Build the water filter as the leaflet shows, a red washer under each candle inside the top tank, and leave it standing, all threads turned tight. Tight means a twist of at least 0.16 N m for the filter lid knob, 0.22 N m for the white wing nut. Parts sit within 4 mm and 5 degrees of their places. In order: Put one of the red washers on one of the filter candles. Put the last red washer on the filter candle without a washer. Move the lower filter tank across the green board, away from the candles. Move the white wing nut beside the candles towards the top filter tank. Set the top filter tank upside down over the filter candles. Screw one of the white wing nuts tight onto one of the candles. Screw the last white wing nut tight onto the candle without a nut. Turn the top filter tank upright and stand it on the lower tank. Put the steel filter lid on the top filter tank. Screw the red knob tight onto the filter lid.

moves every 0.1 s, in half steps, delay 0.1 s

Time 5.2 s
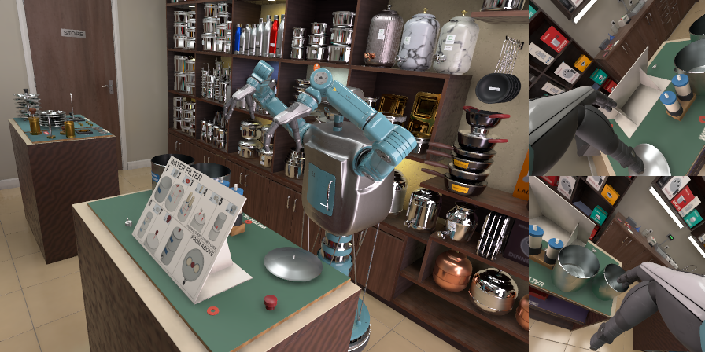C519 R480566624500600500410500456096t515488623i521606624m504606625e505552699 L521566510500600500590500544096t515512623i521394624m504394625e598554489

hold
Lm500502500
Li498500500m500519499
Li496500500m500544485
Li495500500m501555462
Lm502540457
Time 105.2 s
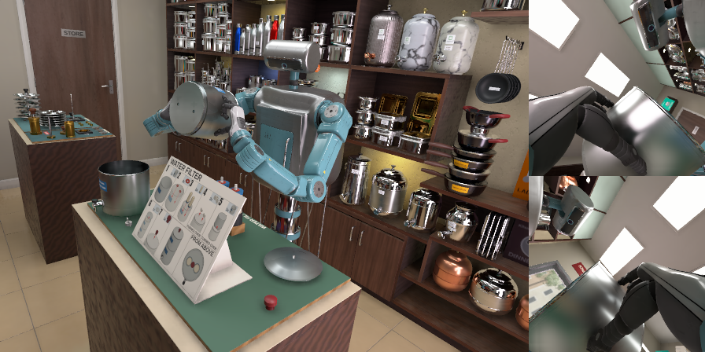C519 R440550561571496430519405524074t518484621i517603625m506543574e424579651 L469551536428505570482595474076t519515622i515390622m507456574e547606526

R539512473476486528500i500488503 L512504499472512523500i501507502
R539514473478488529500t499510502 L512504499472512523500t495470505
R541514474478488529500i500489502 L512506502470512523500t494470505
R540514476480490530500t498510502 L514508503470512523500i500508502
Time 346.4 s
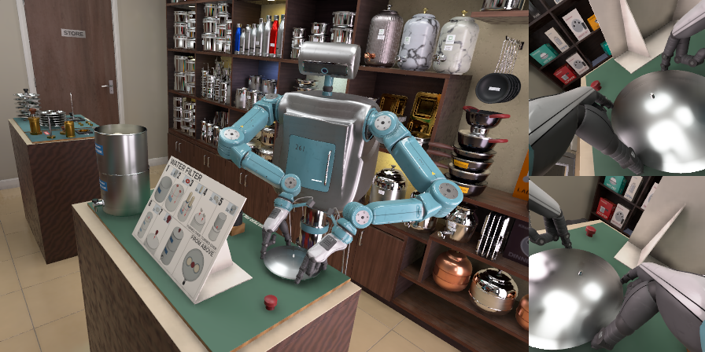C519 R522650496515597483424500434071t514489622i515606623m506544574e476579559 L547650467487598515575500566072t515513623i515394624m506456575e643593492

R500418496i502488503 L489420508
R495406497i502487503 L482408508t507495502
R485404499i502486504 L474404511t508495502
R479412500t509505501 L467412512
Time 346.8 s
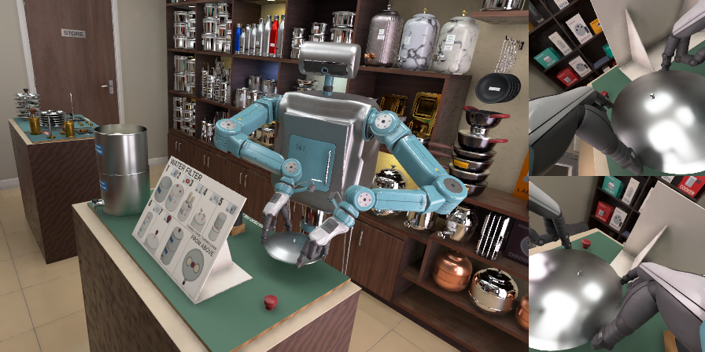C519 R521635496515597483424500435070t514488622i515603624m506544574e472571559 L546635467487598515575500566073t514513623i515394624m506456575e643589489

R478428499 L467430512
R483448498 L472450510t509494502
R493472496 L482472508
L489488508t509494502
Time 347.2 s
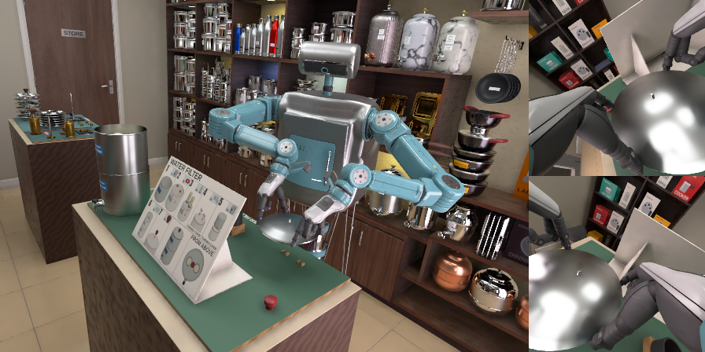C519 R515620497515597482424500435070t515488622i515601625m506544574e466562561 L541620468487598515575500566073t514513623i515394624m506456575e638586485

R506496497 Lt509494502
Rt509505501i503489502
hold
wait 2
Lt510493502
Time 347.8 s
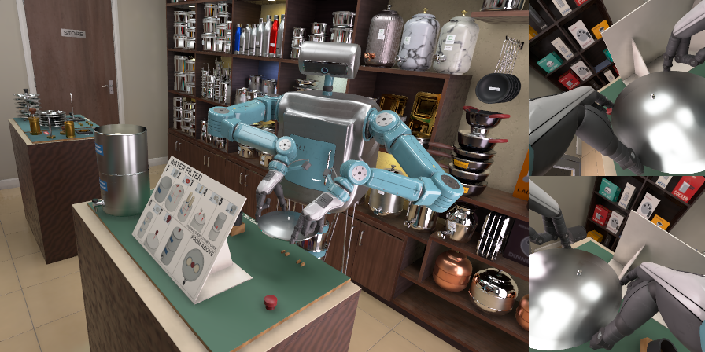C519 R515619497515597483424500435069t516488622i515600625m506544574e466561562 L540619468487598515575500566073t515513623i515394624m506456575e637586484

B500499500
B500499499
B500498498
B500497498
Ri504489503 B499496497
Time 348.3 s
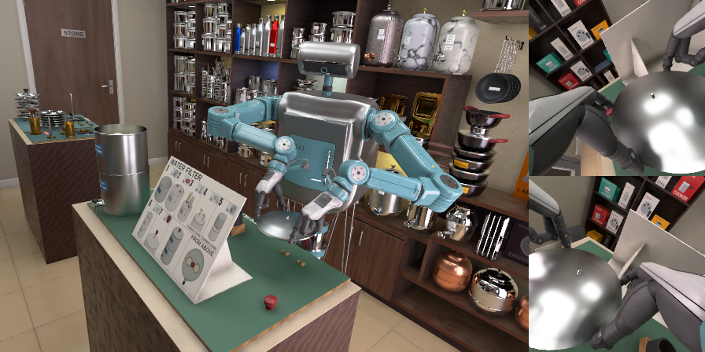C519 R514619498515597483424500435069t516488622i515600625m506544574e465561562 L539619469487598515576500565072t515513623i515394624m506456575e636586485

B499496496
Rt508504501 B499495496
B500494496
Rt507504501 B500493495
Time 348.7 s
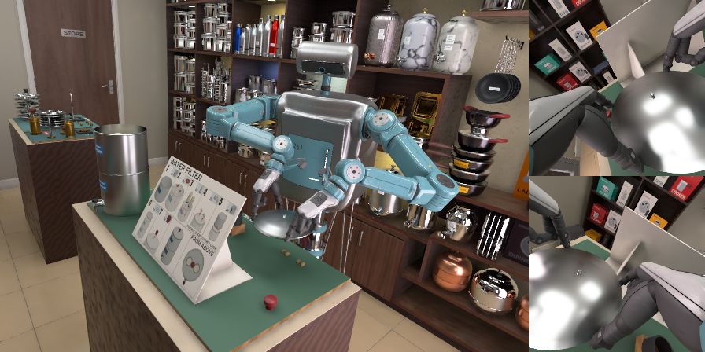C519 R511619500515597482423500436069t516488622i516601625m506544574e464561565 L537619471487598515576500565072t515513623i515394624m506456575e634586485

R507496495498498499500 Lt510493502 B499493494
Lt510493501 B499492493
R509496496t506504500 Lt509494501 B499492493
Lt509495501 B499491493
